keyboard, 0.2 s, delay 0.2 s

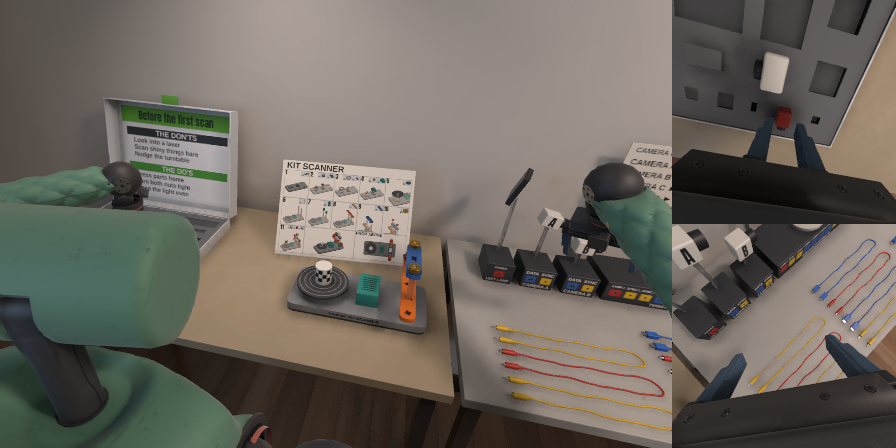R 595 424 646, 41 88 24, 71 -14 -69, 110. L -502 590 823, 0 100 0, 98 0 -20, 30. Base. Camera 679, 3 50 86, 100 -6 0

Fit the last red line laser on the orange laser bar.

L> f10
